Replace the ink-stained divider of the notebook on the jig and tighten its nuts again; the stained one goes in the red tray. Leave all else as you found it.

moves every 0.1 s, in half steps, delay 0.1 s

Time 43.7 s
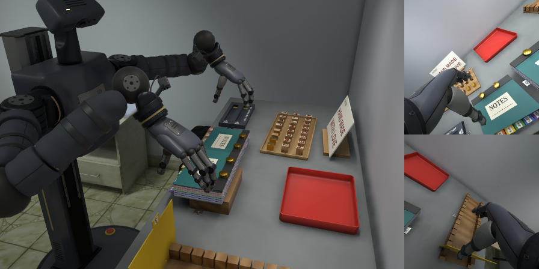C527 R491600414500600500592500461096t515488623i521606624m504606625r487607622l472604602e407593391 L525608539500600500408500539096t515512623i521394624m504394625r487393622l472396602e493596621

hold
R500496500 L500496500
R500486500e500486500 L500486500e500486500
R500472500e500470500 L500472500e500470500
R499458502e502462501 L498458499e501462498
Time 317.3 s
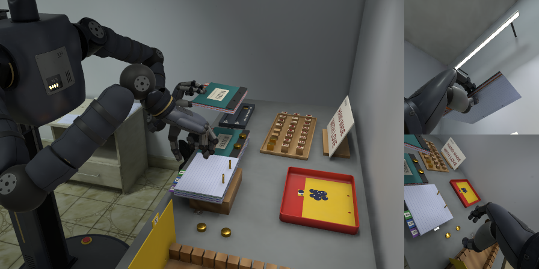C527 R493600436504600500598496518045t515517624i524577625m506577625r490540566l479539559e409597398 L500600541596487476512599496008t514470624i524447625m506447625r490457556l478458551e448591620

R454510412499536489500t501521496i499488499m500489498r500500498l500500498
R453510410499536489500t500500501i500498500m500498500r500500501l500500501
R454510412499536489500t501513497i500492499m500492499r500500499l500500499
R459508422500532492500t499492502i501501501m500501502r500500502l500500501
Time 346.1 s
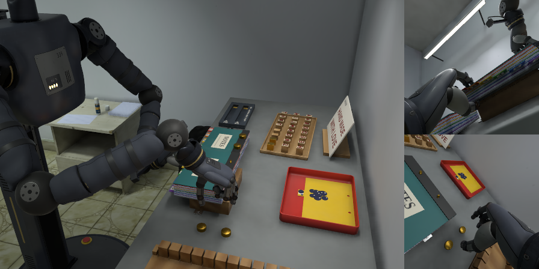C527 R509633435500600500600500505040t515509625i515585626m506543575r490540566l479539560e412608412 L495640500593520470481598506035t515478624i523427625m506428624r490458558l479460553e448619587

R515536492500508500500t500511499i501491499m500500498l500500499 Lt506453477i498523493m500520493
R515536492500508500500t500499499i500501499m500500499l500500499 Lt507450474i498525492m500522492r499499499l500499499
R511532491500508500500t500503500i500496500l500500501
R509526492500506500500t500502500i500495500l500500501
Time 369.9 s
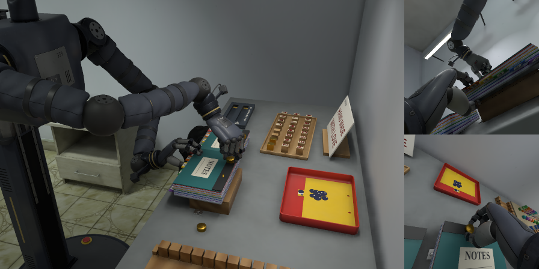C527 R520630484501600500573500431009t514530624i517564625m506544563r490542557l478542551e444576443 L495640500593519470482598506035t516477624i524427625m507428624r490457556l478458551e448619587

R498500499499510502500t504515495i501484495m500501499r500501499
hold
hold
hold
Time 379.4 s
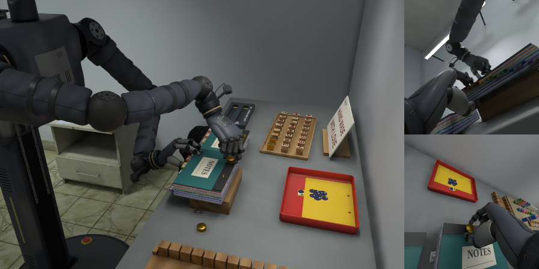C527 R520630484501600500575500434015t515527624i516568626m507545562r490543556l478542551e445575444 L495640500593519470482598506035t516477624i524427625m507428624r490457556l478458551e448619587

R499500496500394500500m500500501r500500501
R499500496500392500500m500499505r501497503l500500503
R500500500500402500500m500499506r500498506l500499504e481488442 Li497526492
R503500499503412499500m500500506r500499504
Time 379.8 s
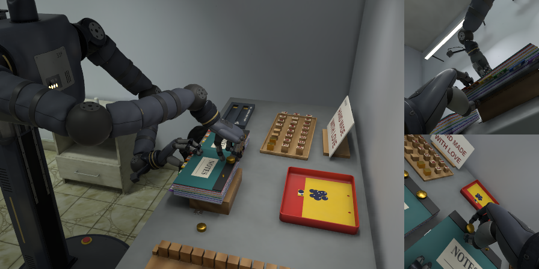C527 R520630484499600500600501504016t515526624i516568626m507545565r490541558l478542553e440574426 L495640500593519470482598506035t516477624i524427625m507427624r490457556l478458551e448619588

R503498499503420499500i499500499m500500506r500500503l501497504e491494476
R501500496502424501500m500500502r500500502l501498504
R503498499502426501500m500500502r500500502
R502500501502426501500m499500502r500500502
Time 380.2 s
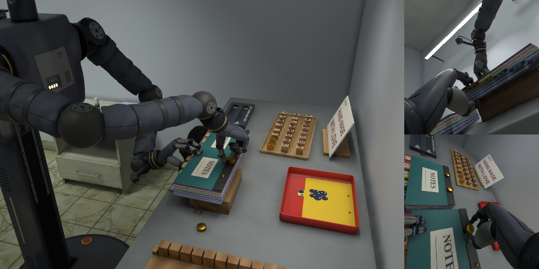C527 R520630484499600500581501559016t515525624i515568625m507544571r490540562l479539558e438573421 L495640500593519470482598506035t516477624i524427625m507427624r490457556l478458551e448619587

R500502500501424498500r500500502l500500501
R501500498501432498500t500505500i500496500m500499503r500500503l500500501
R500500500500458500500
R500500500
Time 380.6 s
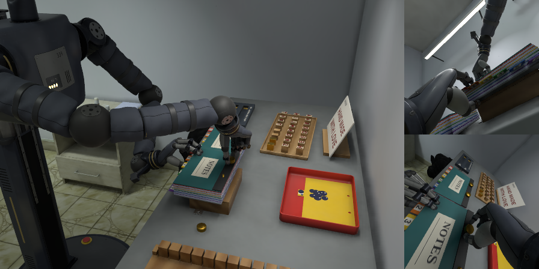C527 R520629484499600501543500590013t515527624i515567625m506544574r490540565l478539559e440576428 L495640500593519470482598506035t516477624i524427625m507427624r490457556l478458551e448619587

Rt499499500i500496500
R501500498501510498500t500505499i501496499
R503500499500530500500t501512497i502490497m500500497r500500497l501501498
R501502498500550500500t501519494i502486495e488486457
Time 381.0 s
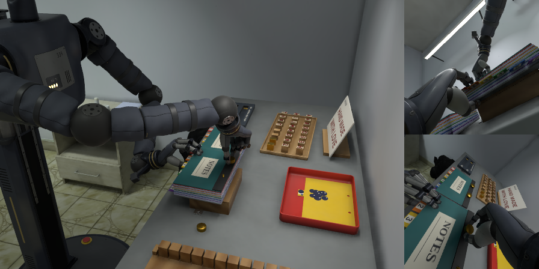C527 R520630484500600501545500589011t515527625i516564625m507543574r490540566l478539559e441576429 L495640500593519470482598506035t516477624i524427625m507427624r490457556l478458551e448619587

R501500498498564499500t502518494m500500497r500500497l501500497
R498500499500570500500t502518495i501486496m500500497r500500497l500500498e489490467
R499500502502576501500i502485495m500500497r500500497l500500498e490520486
R500500500502580501500m500500497r500500497l500500498e491534501
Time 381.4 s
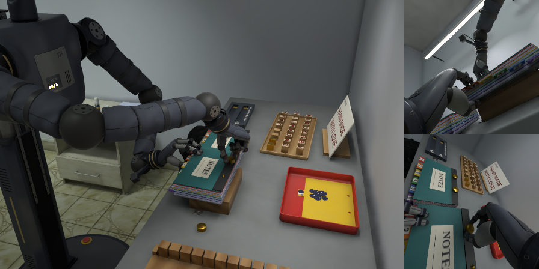C527 R520630484499600500585500553009t515530624i515564625m507543570r490540562l479540556e438575421 L495640500593519470482598506035t516477624i524427625m507427624r490457556l478458551e448619587

R503500499500582500500t503516495i503484495m500500497r500500497l501501498
R503500499498592499500t502513496i502486496m500500497l501501498
R501500498498602499500t503511497i502488497m500500497r500501497l500501498
R501500498500602500500t502509497i501490497m500500497l500500498
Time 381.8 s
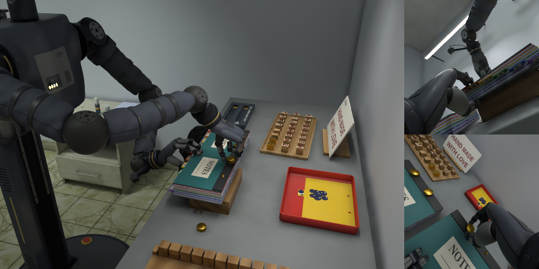C527 R520630484500600500599500489009t515530624i515565625m507543566r490540559l479541553e439579427 L495640500593519470482598506035t516477624i524427625m507427624r490457556l478458551e448619587

R500500500500596500500t502511497i502488496l500500498e528488578
R500500500498584499500t502513496i502486495m500501498r500501499l500501498e526476577
R500498500498568499500t501510498i501488497l500501499
R500498500500542500500t500503499i500496499m500500501l500500501
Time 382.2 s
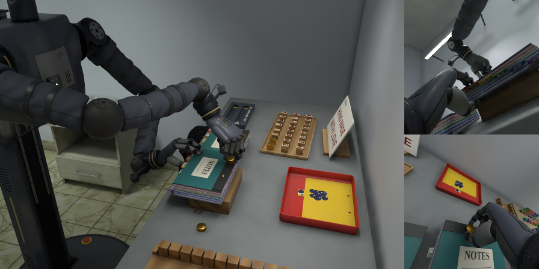C527 R520630484501600500578499437009t516530624i516565625m507544564r490541557l478541551e443577439 L495640500593519470482598506035t516477624i524427625m507427624r490457556l478458551e448619587

Rt500499500i500501500r500499501
R499500497t500497500i500502500
R499500497500490500500i500502500
R501500498500452500500e493496448
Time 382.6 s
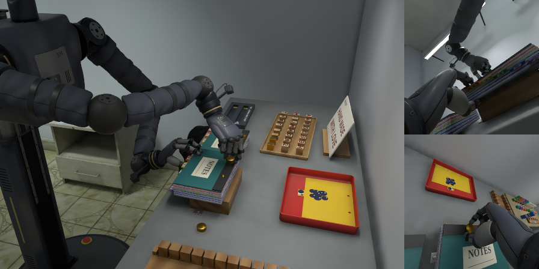C527 R520629484501600500571499430013t515528624i515568625m507544565r490541558l478541552e444577444 L495640500593519470482598506035t516477624i524427625m507427624r490457556l478458551e448619587

R501502498499412502500
R499500497499392502500t500499500m500500501
R498500499502390501500t500498500m500499505r500500503l501499504e474492414
R500500500503400499500m500500506r500500504
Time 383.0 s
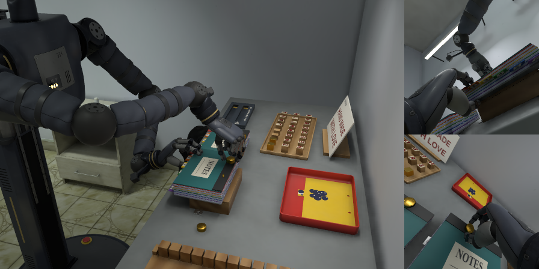C527 R520630484500600499599500483013t515527624i515568625m507544565r490541558l478541552e441577431 L495640500593519470482598506035t516477624i524427625m507427624r490457556l478458551e448619587

R502498501503410499500e485484455
R502498501502416501500r500500502l500500502
R503498497502420501500m499500502r500500502l500500502
R501500498503424499500m499500502
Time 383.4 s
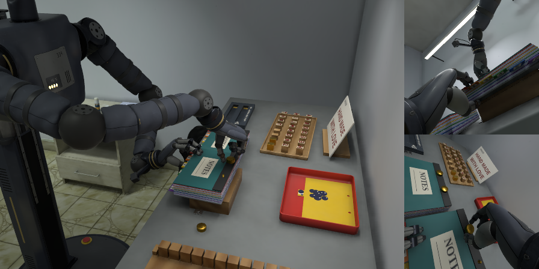C527 R520629484499600500588501547015t515526624i515568625m507544571r490540562l479540557e438574421 L495640500593519470482598506035t516477624i524427625m507427624r490457556l478458551e448619587

R503500499503426499500m500500502r500500502l500500502
R502500501500424500500m500500502r500500502
R500502500500432500500t500504500i500496500m500500502r500500503l500499502
R500500500501460498500
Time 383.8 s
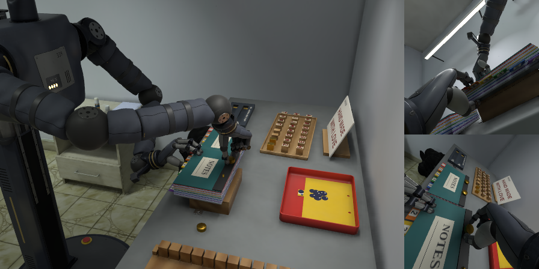C527 R520630484499600500546500589014t515526624i516568625m506543574r491540565l479539559e440577429 L495640500593519470482598506035t516477624i524427625m507427624r490457556l478458551e448619587

R500500500501486498500i500496500
Rt500501500i500499500
R500500500500510500500t500506498i500494498m500500499r500500498l500501499
R502500501500530500500t500512497i501488496m500500497r500500497l501500497
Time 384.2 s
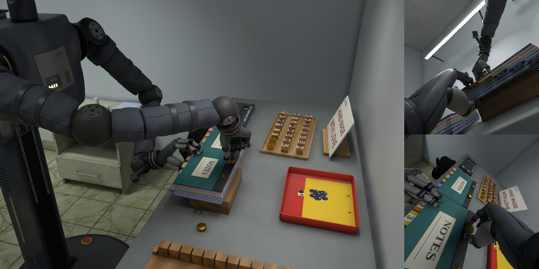C527 R520629484500600501543500590011t515527624i516565625m506543574r491540566l479539560e441577430 L495640500593519470482598506035t516477624i524427625m507427624r490457556l478458551e448619587

R501500498500548500500t501515496i502486496e488490458
R501500498500562500500m500500497r500500497l501501497
R501500498500572500500t502512497i501491497m500500497r499500497l501500497e488486465
R500500500500576500500t502506499i500495499m500500497
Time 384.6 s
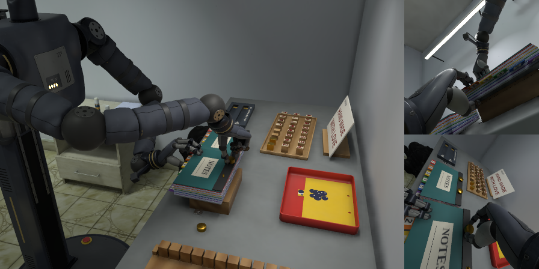C527 R520630484500600500572500570009t514529624i516563625m506543571r491540563l479539557e439575423 L495640500593519470482598506035t516477624i524427625m507427624r490457556l478458551e448619587

R500500500500576500500t502507498i500494498m500500497r500500497l500500498
R500500500500576500500t503506499m500500497l500500498
R500500500502584501500m500500497r500501497l500500498
R500500500502596501500t502507498i501491498m500500497l500501498
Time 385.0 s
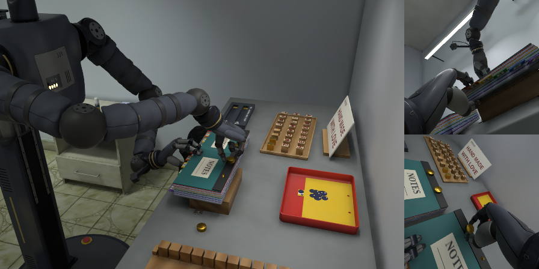C527 R520630484500600500598500520010t515529624i515565625m506543567r490540560l479539554e438573421 L495640500593519470482598506035t516477624i524427625m507427624r490457556l478458551e448619587

R500500500500600500500t502510497i502489497m500500497r500501498
R500500500498598499500t502511497i502487497m500501498l500501499e526500579
R500500500500588500500t502513497i502485496m500501498r500501498l500501499
R500500500499574502500t502514496i502484495m500501499
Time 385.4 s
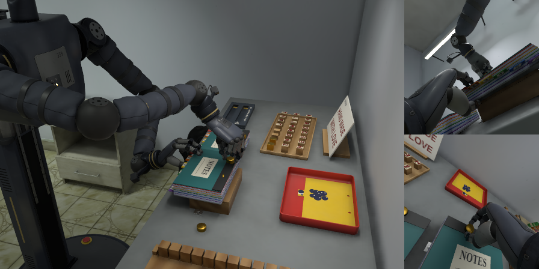C527 R520630484501600501584499445009t515530624i515564625m506544563r490541557l479541552e443575437 L495640500593519470482598506035t516477624i524427625m507427624r490457556l478458551e448619587

R498500499499548502500r499501499l500501499
R498500499499522502500r499501499
hold
hold
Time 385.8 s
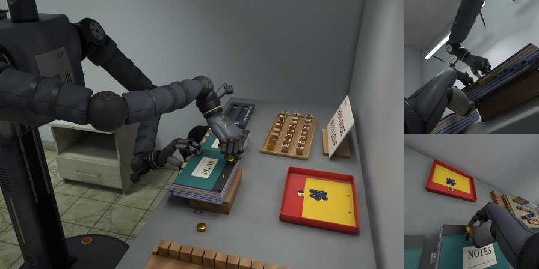C527 R520630483501600500569500428009t515530624i515564625m507545563r490542556l478542551e445575445 L495640500593519470482598506035t516477624i524427625m507427624r490457556l478458551e448619587

Rr500501500
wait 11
Rt501507498i502492498
Rt500499500i500499500
Rt500498500i500501500
R500500500500490500500t500497500i499502500
R500500500500452500500i500502500
R501500498500414500500e483494413
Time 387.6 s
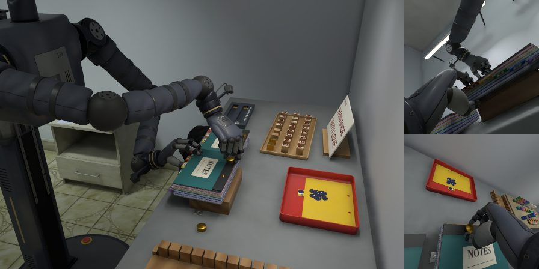C527 R520630484500600500571500430013t515528624i515567626m507545563r490543556l478542551e445575444 L495640500593519470482598506035t516477624i524427625m507427624r490457556l478458551e448619587

R499500497500394500500
R499500497502392501500m500499503r500499502l500499501e472494414
R500500500502402501500t500499500m500500506r500500504l501497503e478488437
R503498499503412499500m500499506e488482458
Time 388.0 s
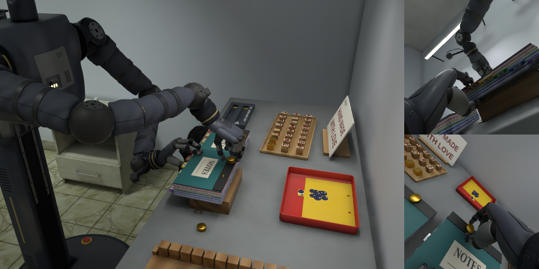C527 R520630484500600500600500493015t515527624i515568626m507544563r490543556l478541551e440574426 L495640500593519470482598506035t516477624i524427625m507427624r490457556l478458551e448619587

R503500499503418499500m500500505r500500503l501499505
R503500499503422499500m500499504r500497504
R501500498500426500500m500499503
R501500498500426500500m500500502r500498503l500500502
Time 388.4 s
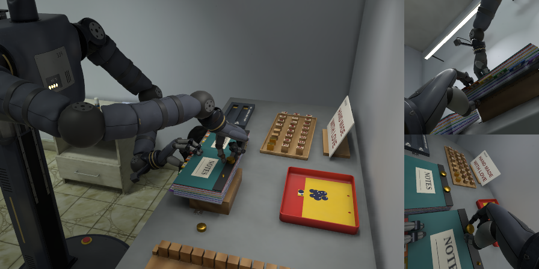C527 R520630484500600500585500553015t515526624i515568626m507543570r490542561l479539556e438573421 L495640500593519470482598506035t516477624i524427625m507427624r490457556l478458551e448619587

R500500500500424500500m500500502r500500502l500500502
R502500501500430500500t500503501i500494500m500501503r500500503l500500502
R500500500501456498500
Rt500504500
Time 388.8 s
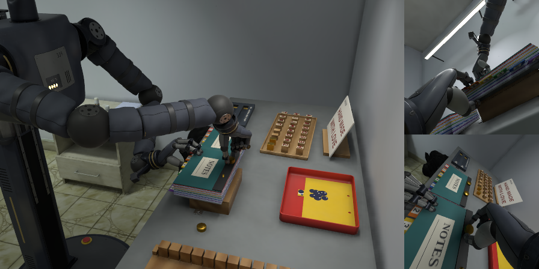C527 R520630484499600500546500589014t515526624i515567626m507543573r490540565l478539559e441576429 L495640500593519470482598506035t516477624i524427625m507427624r490457556l478458551e448619587

R501500498500498500500t500503499i500497499m499500500
R501500498500508500500t501509497i502491496m500500497r500501498l501500498
R502500501500528500500t501515495i502484494r500500497
R501500498500546500500t501516495i502484494m500500497l501500497e488490458
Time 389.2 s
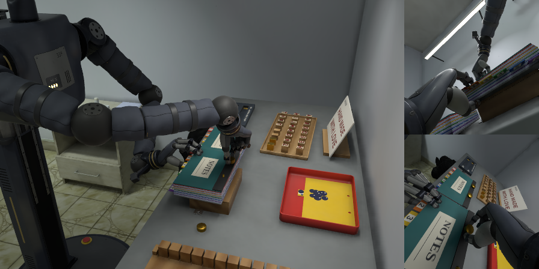C527 R520630484500600500542500591011t515527624i515563625m506544574r490540566l479539559e441576429 L495640500593519470482598506035t516477624i524427625m507427624r490457556l478458551e448619587

R501500498500562500500t502517495i502485495m500500497r500500497
R501500498500572500500t501511497i501490497m500500497r500500497l501500498e488486465 Lt506450473
R501500498500576500500t501509498i501492498m500500497r500500497l500500498e487512481
R501500498500578500500t501506499i501494499m500500497r500500497l500500498e492530500
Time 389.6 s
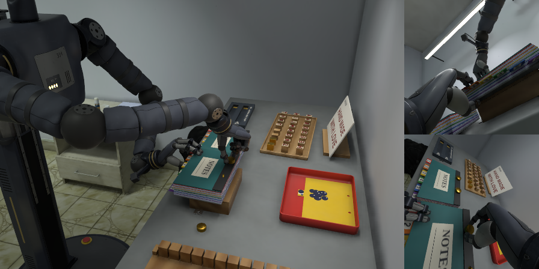C527 R520630484500600500576500565010t515528624i515562625m507544570r490540562l479539556e438574421 L495640500593519470482598506035t516477624i524427625m507427624r490457556l478458551e448619587

R501500498500582500500m500500497l500500498
R500500500500592500500i501492498m500500497r500501497l500501498
R500500500500602500500m500500497
R500500500500602500500t501507499i501490497m500500497l500501499
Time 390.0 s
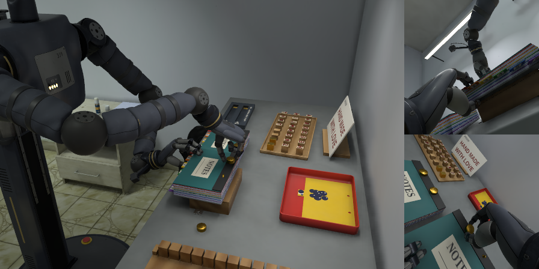C527 R520630484500600500600500510010t515529624i515564626m507544566r490540559l479540553e438578424 L495640500593519470482598506035t516477624i524427625m507427624r490457556l478458551e448619588

R500500500500596500500t502508498i502488496m500501498r500501499l500501499e526492577
R498500499498586499500t502510498i502486496m500501498l500501499e524478577
R498500499497572501500t501508498i501488497m500501499
R498500499499544502500t500503499i500496499m500499500
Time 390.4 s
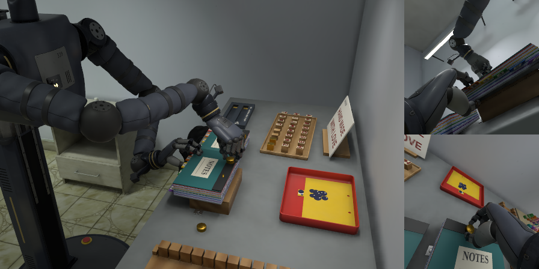C527 R521630484501600500578499438010t515530624i516564625m507545563r490541557l478541552e444577443 L495640500593519470482598506035t516477624i524427625m507427624r490457556l478458551e448619587

Rt500499500i500501500m500499501r500499500l500499501
Rt499498500i500502500
R498500499500494500500t500497500i500503500
R500500500500456500500e495496455
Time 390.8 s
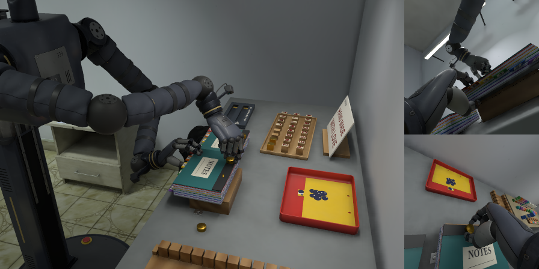C527 R520630484501600500569500428012t515528624i515566626m507544564r490541557l478540552e444577445 L495640500593519470482598506035t516477624i524427625m507427624r490457556l478458551e448619587

R501502498499416502500
R499500496499394502500i500501500m500500501r500500501
R499500497502390501500m500499505r500500502l501499503e473494412
R500500500502398501500m500499507r500501505l501499504
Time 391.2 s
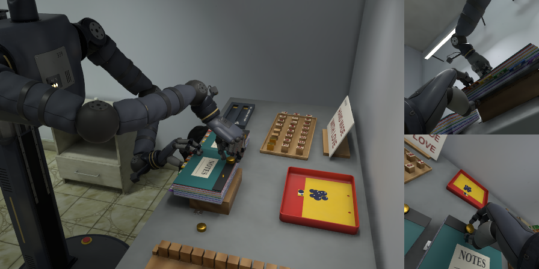C527 R520630484500600500598500481015t515526624i515568626m507544564r490540558l478540553e440576427 L495640500593519470482598506035t516477624i524427625m507427624r490457556l478458551e448619587

R500500500502408501500m500499507r500500504l500499503e486482456
R502500501503416499500t500499500m500500505l500500502
R503498499503422499500m499501503r499500502l500500502
R501500498502426501500
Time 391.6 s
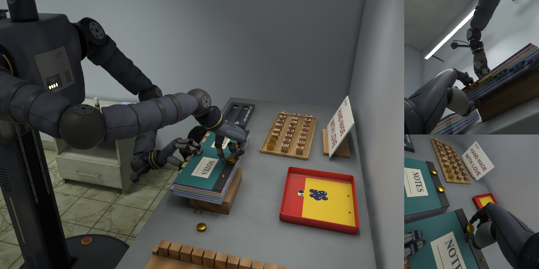C527 R520630484500600500589500546015t515526624i515569626m507543572r491540562l478539556e438574421 L495640500593519470482598506035t516477624i524427625m507427624r490457556l478458551e448619587

R503498499502426501500m500501502r500500502
R502500501500424500500r500500502l500500502
R500502500501430498500t500504500i500493499m500500501r500500503l501500502
R500500500501456498500
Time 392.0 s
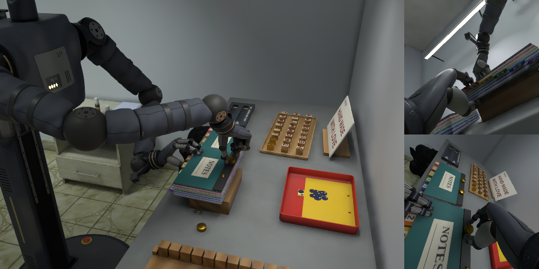C527 R520630484499600500557500582016t515525624i515569626m506544574r490541564l478539558e439577426 L495640500593519470482598506035t516477624i524427625m507427624r490457556l478458551e448619587

R501500498500482500500i500494500
R501500498500498500500t500501500i500498500
R500500500500508500500t500507498i501492497m500500498r500500498l500500498
R501502498498528499500t501514496i502486495m500500497r500500497
